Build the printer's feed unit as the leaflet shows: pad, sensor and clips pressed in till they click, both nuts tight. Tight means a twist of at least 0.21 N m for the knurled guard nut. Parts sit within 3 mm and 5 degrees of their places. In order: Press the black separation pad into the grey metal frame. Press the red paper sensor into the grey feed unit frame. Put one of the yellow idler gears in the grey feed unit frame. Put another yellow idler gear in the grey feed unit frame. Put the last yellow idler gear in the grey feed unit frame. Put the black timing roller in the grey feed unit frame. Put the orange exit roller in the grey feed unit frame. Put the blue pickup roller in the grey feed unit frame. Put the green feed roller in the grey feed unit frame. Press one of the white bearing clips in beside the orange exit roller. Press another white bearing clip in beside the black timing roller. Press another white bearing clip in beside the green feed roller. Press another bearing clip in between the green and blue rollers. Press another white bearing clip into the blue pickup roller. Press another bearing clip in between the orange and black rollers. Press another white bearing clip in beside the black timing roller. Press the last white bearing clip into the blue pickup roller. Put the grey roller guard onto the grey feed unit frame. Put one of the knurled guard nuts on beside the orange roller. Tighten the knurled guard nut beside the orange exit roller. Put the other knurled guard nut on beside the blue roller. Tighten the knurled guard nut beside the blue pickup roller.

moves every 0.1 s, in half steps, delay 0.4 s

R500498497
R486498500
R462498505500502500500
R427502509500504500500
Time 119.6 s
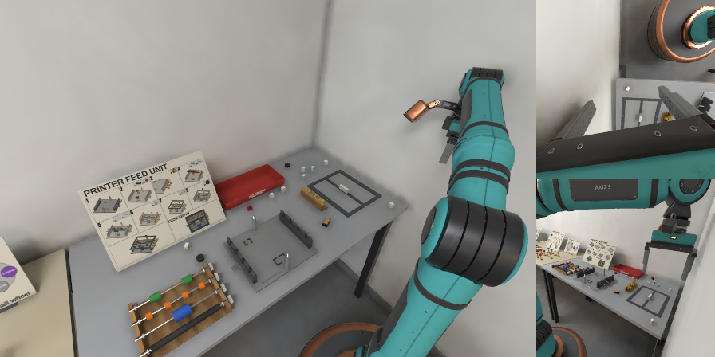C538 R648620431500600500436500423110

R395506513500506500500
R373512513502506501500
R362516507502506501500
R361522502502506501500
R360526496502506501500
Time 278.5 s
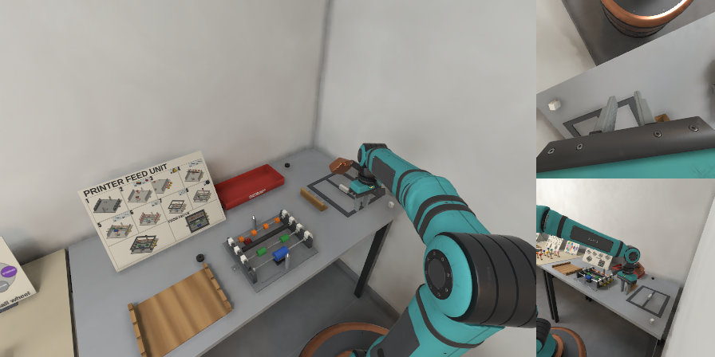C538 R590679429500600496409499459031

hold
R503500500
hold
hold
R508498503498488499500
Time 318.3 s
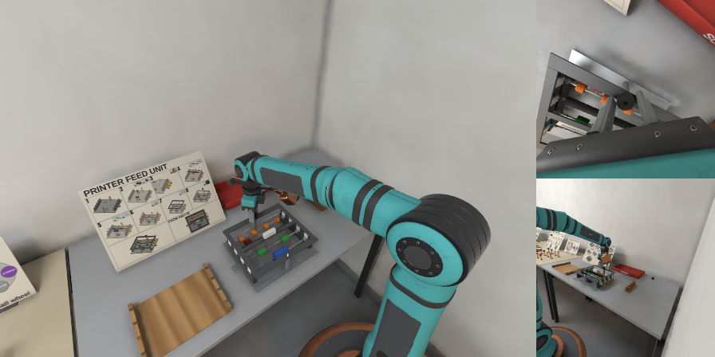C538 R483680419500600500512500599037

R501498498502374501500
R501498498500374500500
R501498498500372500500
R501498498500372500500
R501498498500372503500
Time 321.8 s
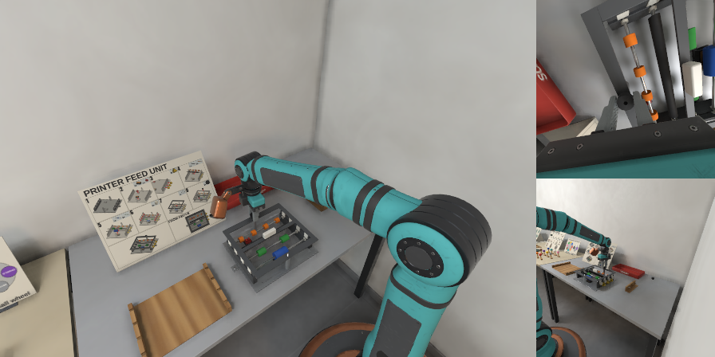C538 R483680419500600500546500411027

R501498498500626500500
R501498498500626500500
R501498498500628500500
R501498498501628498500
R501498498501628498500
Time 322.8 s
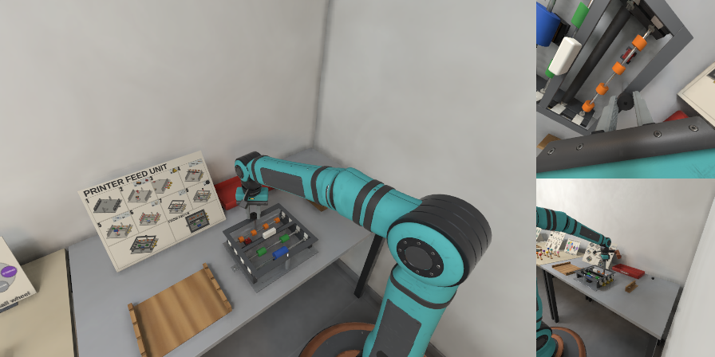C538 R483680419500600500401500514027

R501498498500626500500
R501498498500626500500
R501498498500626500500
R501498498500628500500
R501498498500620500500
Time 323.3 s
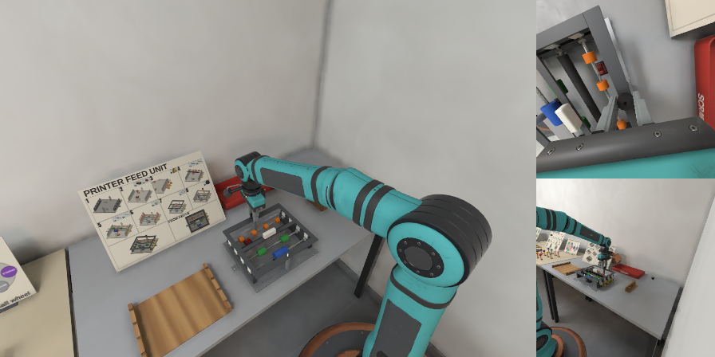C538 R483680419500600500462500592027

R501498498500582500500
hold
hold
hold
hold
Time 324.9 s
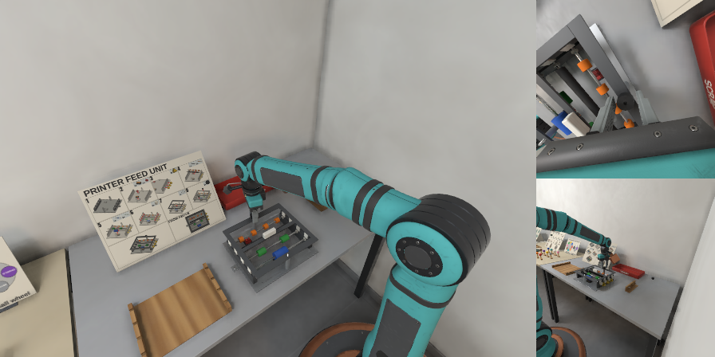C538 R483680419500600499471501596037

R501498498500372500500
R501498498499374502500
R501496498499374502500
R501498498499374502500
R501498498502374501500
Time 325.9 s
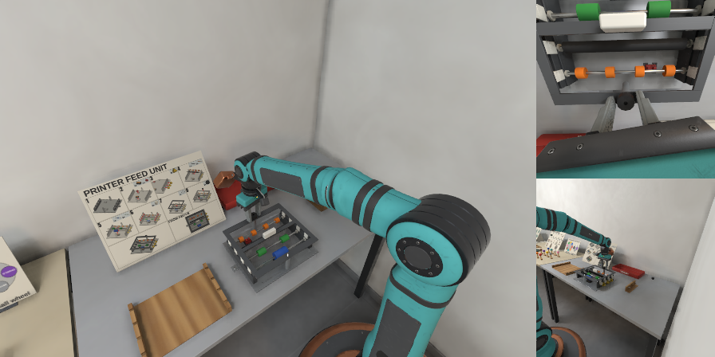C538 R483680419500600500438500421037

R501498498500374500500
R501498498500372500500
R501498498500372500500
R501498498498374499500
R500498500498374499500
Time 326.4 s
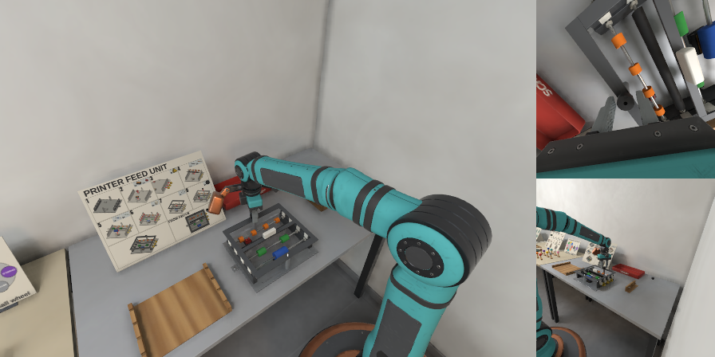C538 R483680419500600500537500407037

R500498500498374499500
R501498498500380500500
R501498498500420500500
R501496498501470498480
R501498498501538498500
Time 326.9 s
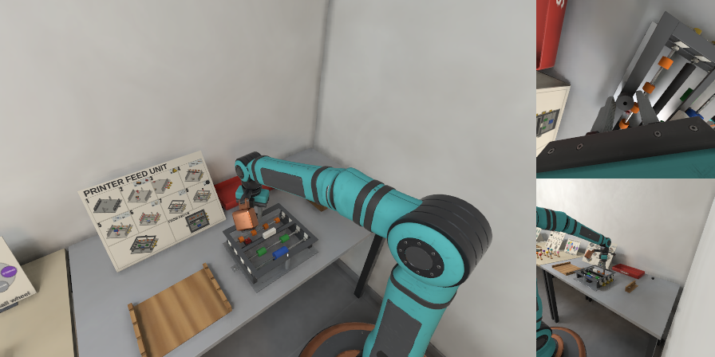C538 R483680419500600500599500485037

R500498497501590498500
R501498498500620500500
R501498498500628500500
R501498498500628500500
R501498498500628500500
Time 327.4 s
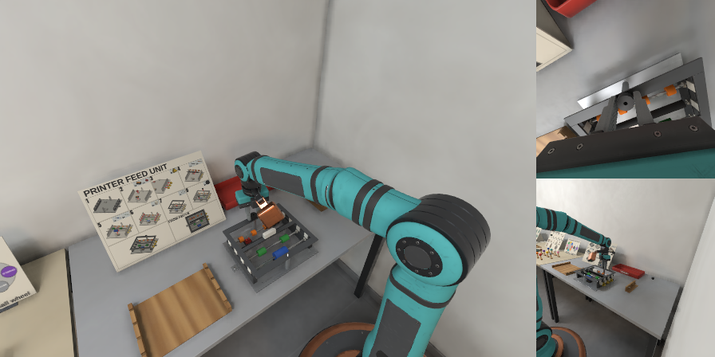C538 R483680419500600500595500532027

R501498498500628500500
R501498498500626500500
R501498498500626500500
R501498498500626500500
R501498498500628500500
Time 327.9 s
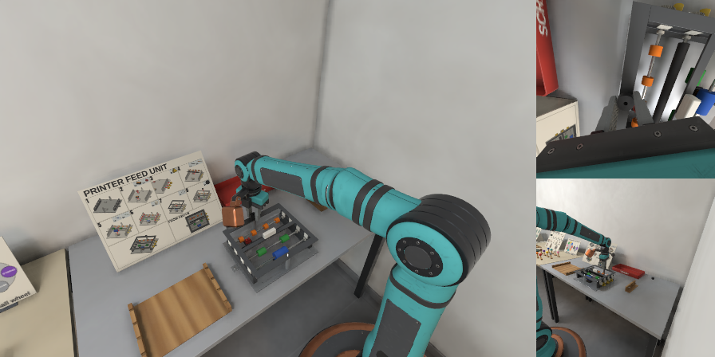C538 R483680419500600500578500437027

R501498498500628500500
R501498498500628500500
R501498498500622500500
R501498498500596500500
R501498498500566500500
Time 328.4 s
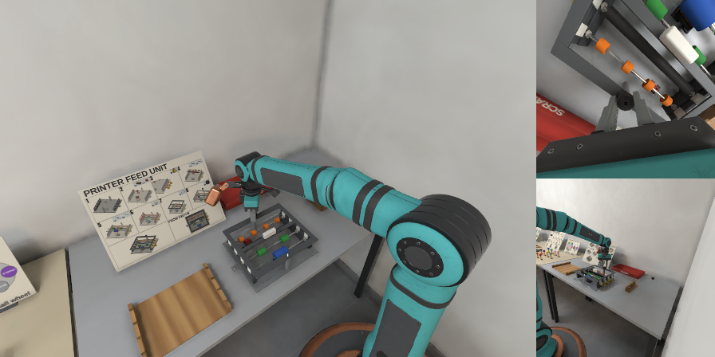C538 R483680419500600500496500400027

R501498498500548500500
R501498498500542500500
R501498498500540500500
R501498498500544500500
R501498498500570500500
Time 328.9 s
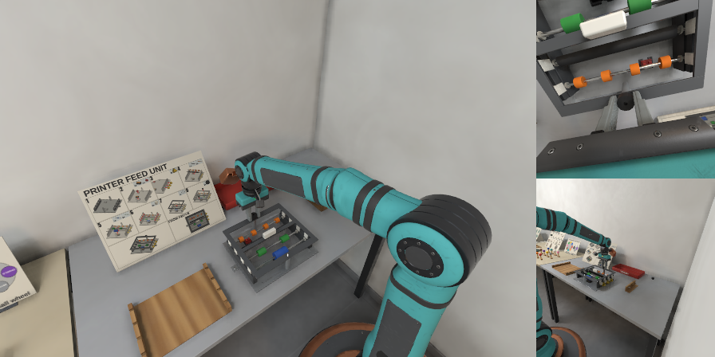C538 R483680419500600500417500444027

R501498498500600500500
R501498498500618500500
R501498498500624500500
R501498498500626500500
R501498498500628500500
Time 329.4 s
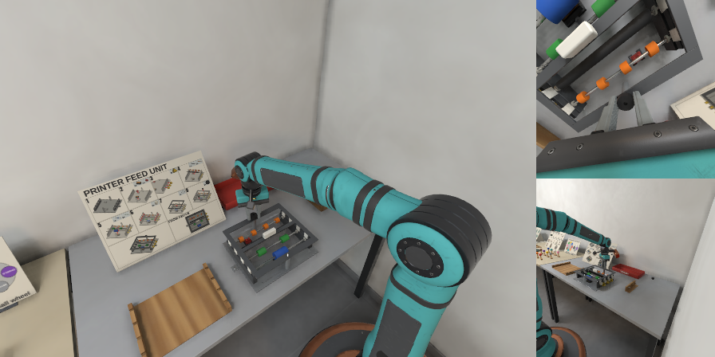C538 R483680419500600500401500484027

R501498498500628500500
R501498498500628500500
R501498498500626500500
R501498498500624500500
R501498498500598500500
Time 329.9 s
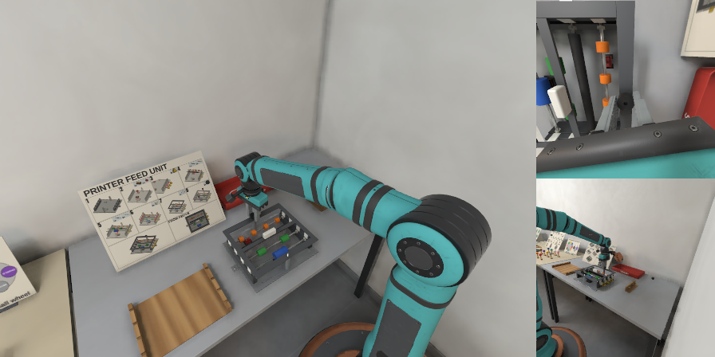C538 R483680419500600500434500575027

R501498498500570500500
R501498498500548500500
R501498498500542500500
R501498498500542500500
R501498498500540500500
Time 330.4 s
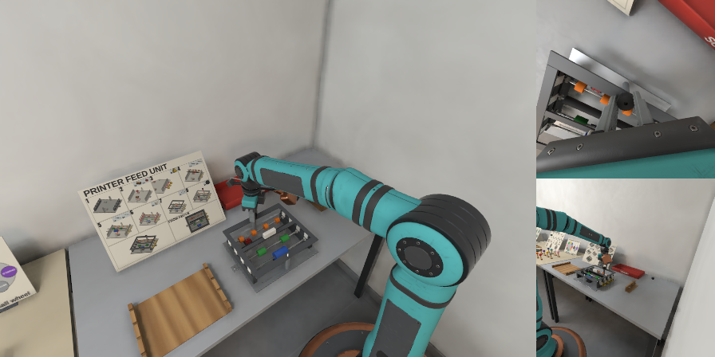C538 R483680419500600500519500598027

R501498498500528500500
R501498498500514500500
hold
hold
R501498498500456500510
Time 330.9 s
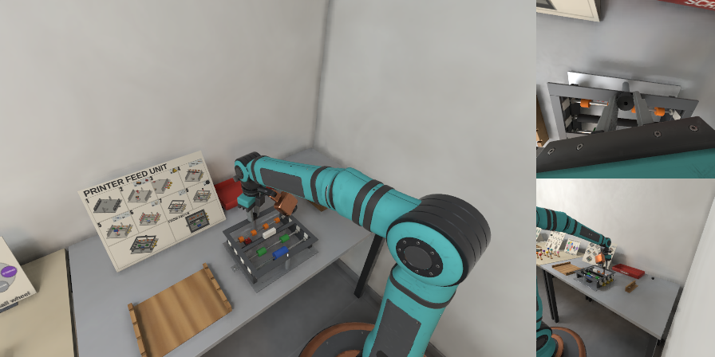C538 R483680419500600500559500581027

R501498498500412500509
R501498498500382500500
R501498498500378500500
R501498498500378500500
R501498498500378500500
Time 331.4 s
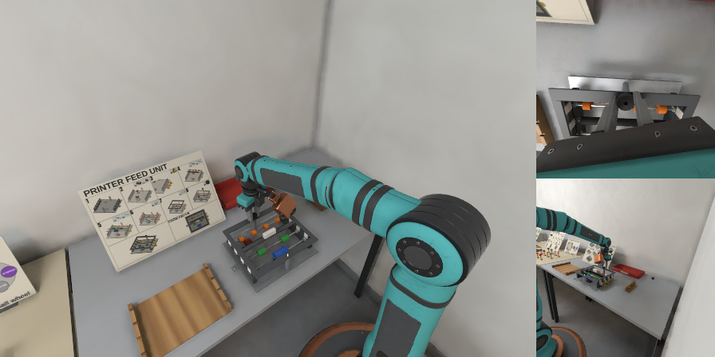C538 R483680419500600500558500581028

R501498498502378501500
R501498498502380501500
R501496498502380501500
R501496498502378501500
R501498498502378501500
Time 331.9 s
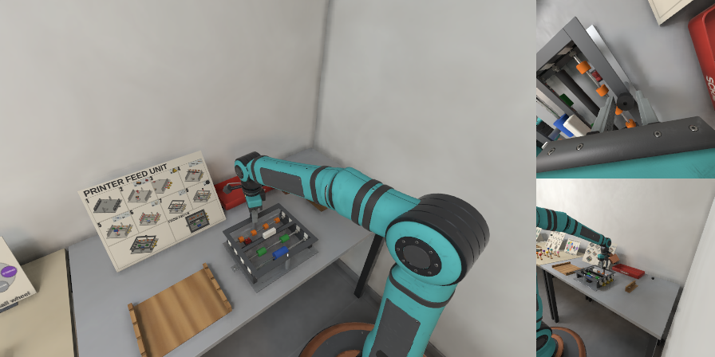C538 R483680419500600499465501594036

R501498498502378501500
R501498498500380500500
R501498498500380500500
R501498498500380500500
R501498498499378502500
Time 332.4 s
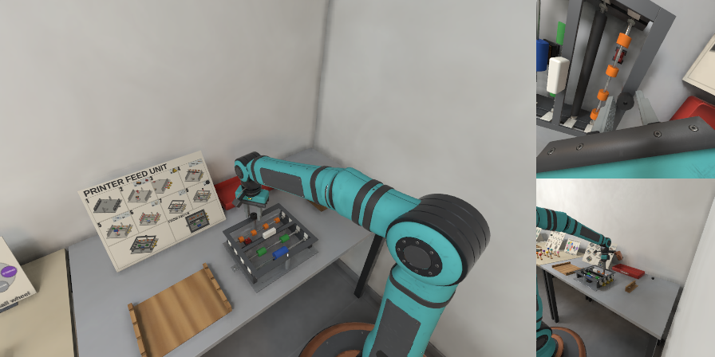C538 R483680419500600500405500532036

R501496498499378502500
R501498498499386502500
R501498498500422500500
R501498498500472500480
R501498498500536500500
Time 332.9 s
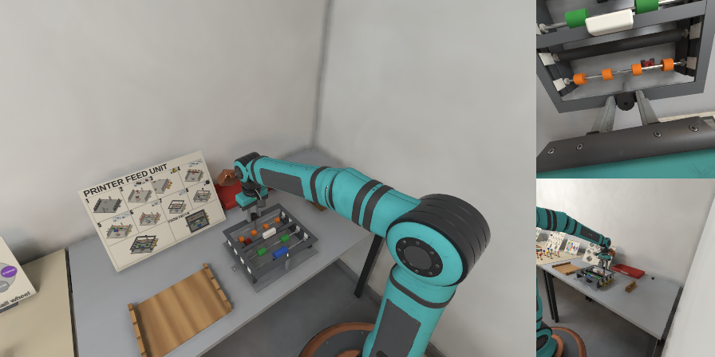C538 R483680419501600500428500431036

R501498498500586500500
R501498498500614500500
R501498498502622501500
R501498498502622501500
R501498498500622500500
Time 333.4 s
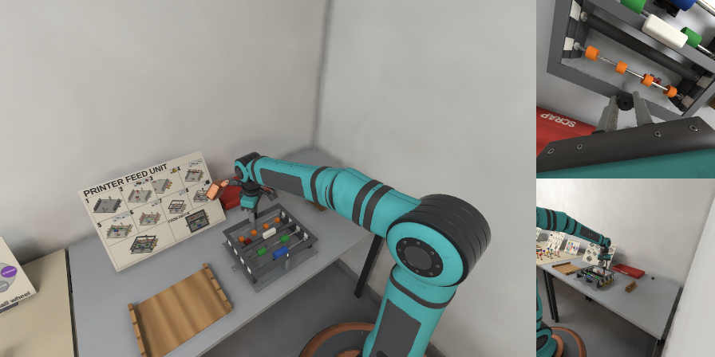C538 R483680419500600500472500404026

R501498498500620500500
R501498498500620500500
R501498498500620500500
R501498498500620500500
R501498498500610500500
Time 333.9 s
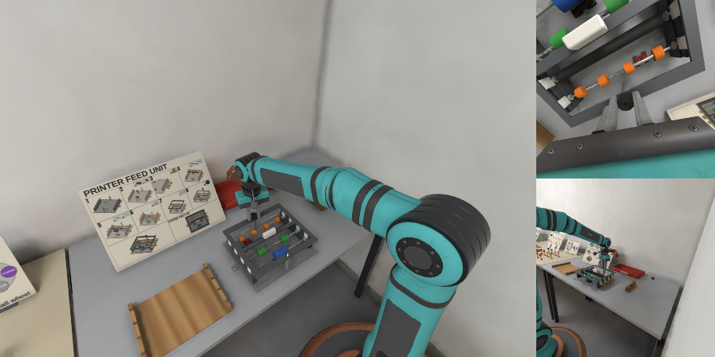C538 R483680419500600500404500474025

R501498498500594500500
R501498498500560500500
R501498498500528500500
hold
hold
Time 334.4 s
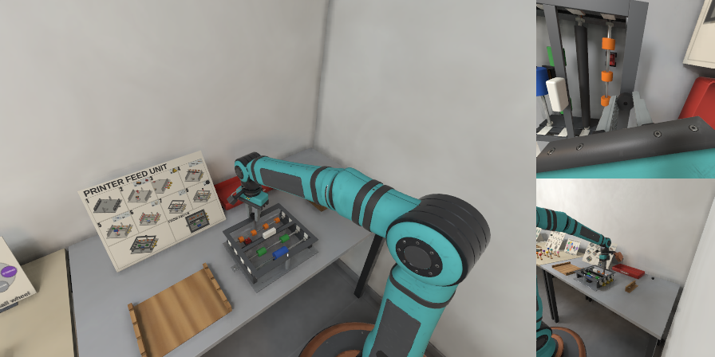C538 R483680419500600500423500564025

hold
R501498498500528500500
R501498498500558500500
R501498498500576500500
R501498498500580500500
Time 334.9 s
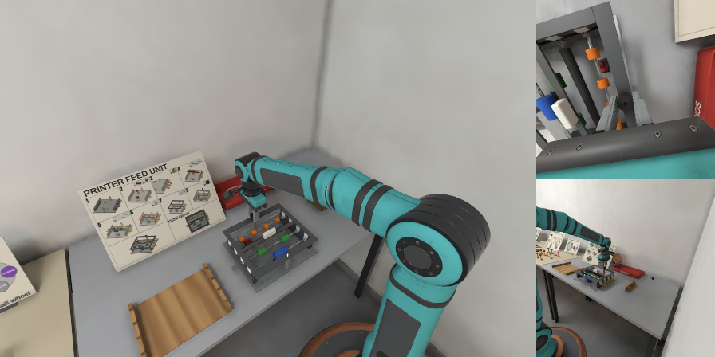C538 R483680419500600500443500582025

R501498498500580500500
R501498498500488500500
hold
hold
hold
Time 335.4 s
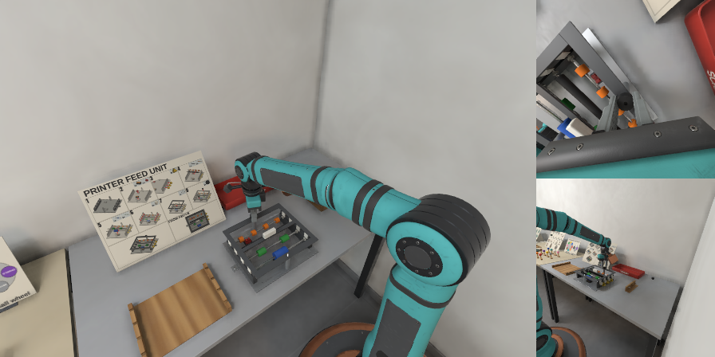C538 R483680419500600500482500598025

hold
R501498498500510500500
R501498498500522500500
R501498498500532500500
R501498498500534500500
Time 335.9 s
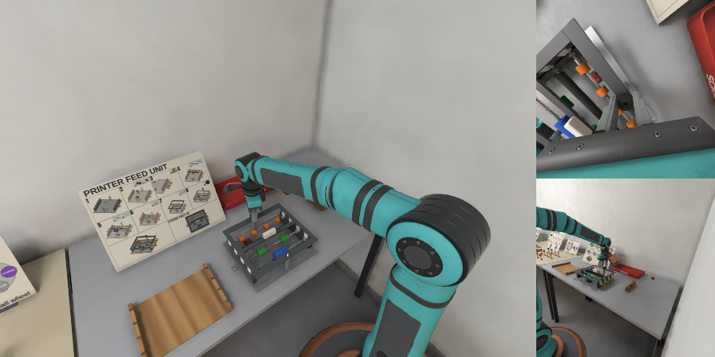C538 R483680419500600500477500597025

R501498498500534500500
R501498498500532500500
R501498498500522500500
hold
hold
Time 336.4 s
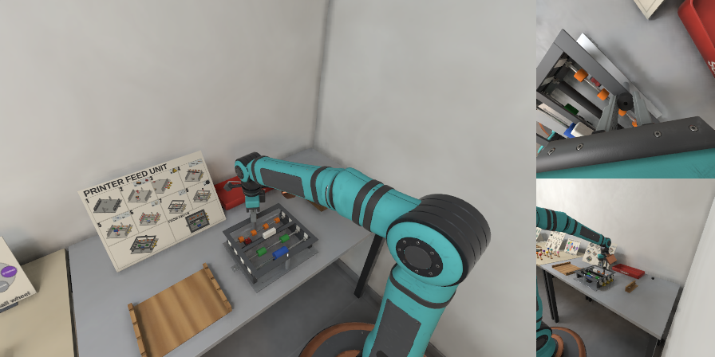C538 R483680419500600500495500600025

hold
R501498498500504500510
hold
R501496498500502500500
hold
hold
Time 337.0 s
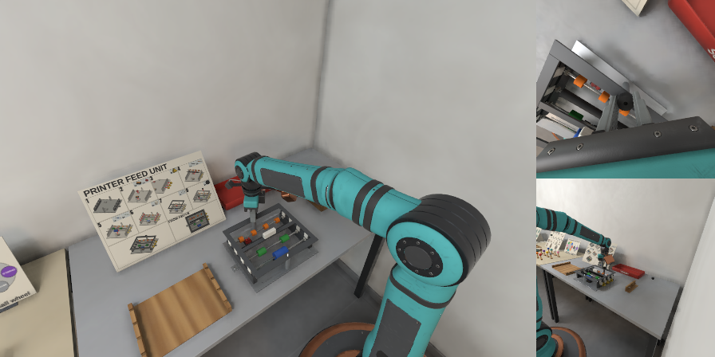C538 R483680419500600500506500600025

hold
R501480498
R502462504
R510452524502498501500
R520458554502494501500
R534474590500486500500
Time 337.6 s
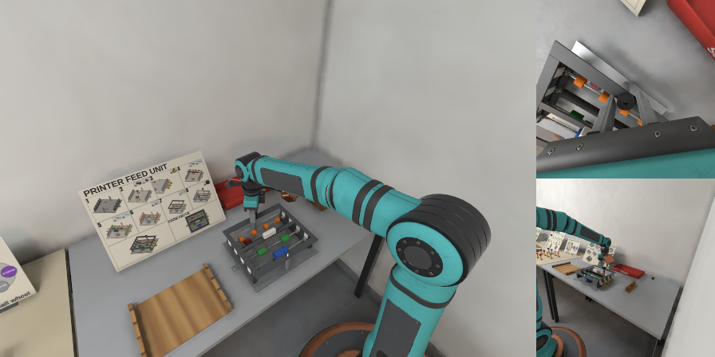C538 R483680419500600500508500600035

R542488616500478500506
R548500632501474498500
R550506636501474498500
R550510636501474498500
R550512636503474500500
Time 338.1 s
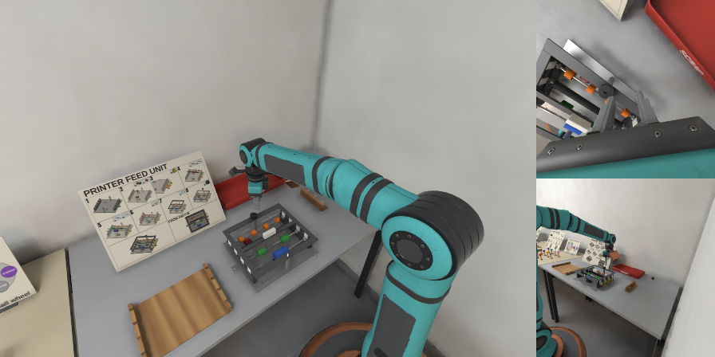C538 R487672428499600500504500600035

R550514636503474500500
R551516635503474500500
R550520636500474500500
R550520634502474501500
R548522635503474500500
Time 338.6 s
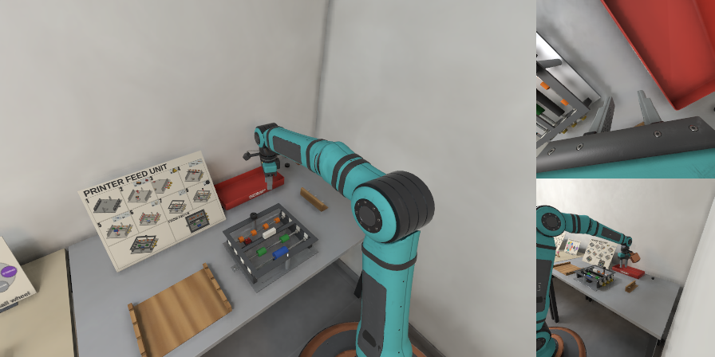C538 R499674463500600499480500598041

R550524634503474500500
R548526635501474498500
R550530634503474500500
R547532627503476500500
R542534613503478500500
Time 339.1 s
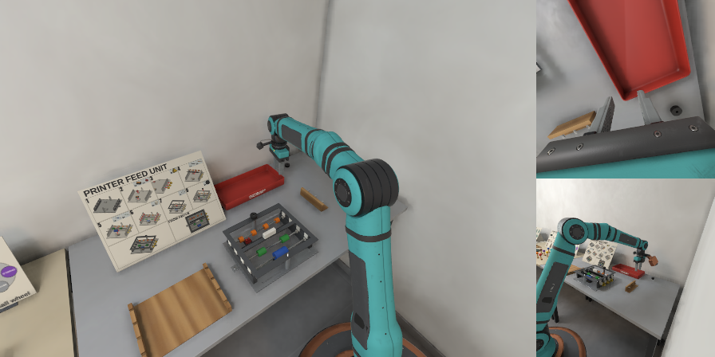C538 R511679495500600499460500592041

R530536583
R517536549502494501500
R508522520
hold
R500498500501500498500
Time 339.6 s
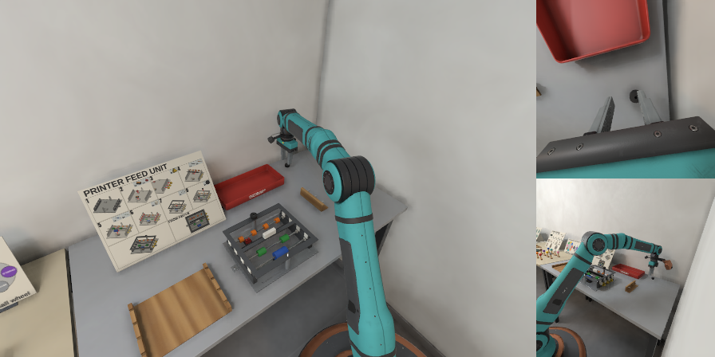C538 R522687524500600499443500582041

hold
hold
hold
hold
R500496497
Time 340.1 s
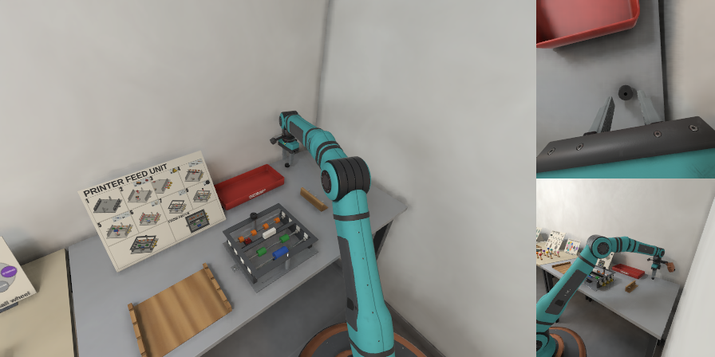C538 R523691529500600500442500581041

hold
R500494497
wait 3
R501510496
R501522496
R500530497
R500528497
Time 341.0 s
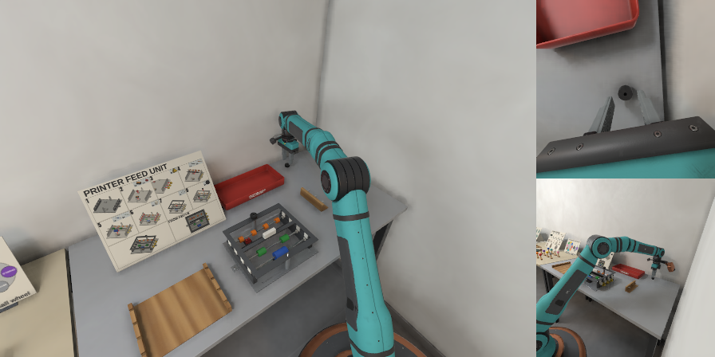C538 R523691529500600500442500581041

R500518497
R500508497
hold
hold
R501496498500500500474
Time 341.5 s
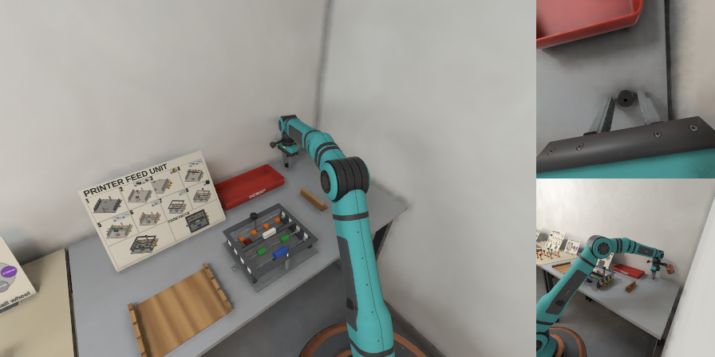C538 R523697529500600500442500581041

hold
hold
hold
hold
hold
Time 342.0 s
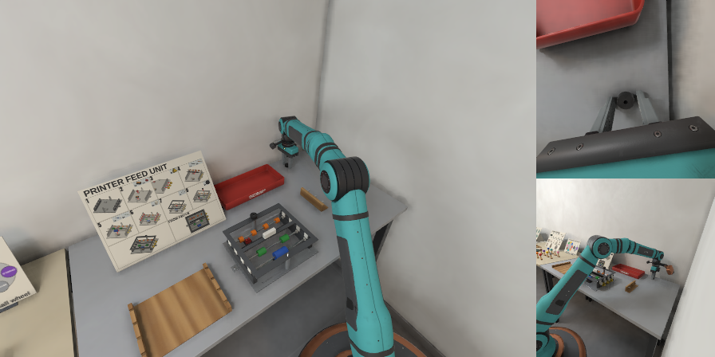C538 R523698529500600500442500581028

R499480484
R498462469
R496448430
R494448398
R492450369
R491456361
R492462357
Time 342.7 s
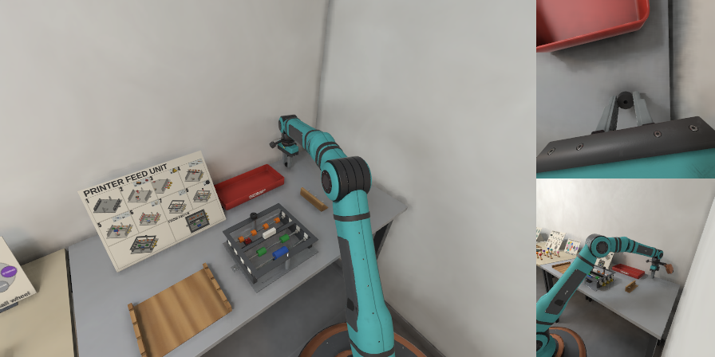C538 R522694526500600500442500581026

R492466357
R493466355499498502500
R490468355499490502500
R491470358500464500500
R490474365498434499500
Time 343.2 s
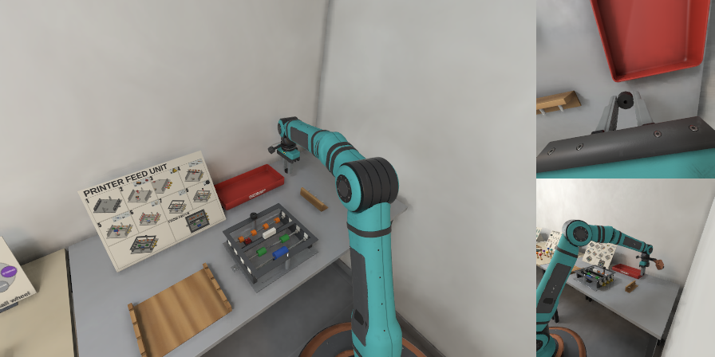C538 R521684496500600500442500581026

R492478377498416499500
R494480388497412500500
R494482398499412502500
R494482405499412502500
R494484412500410500500
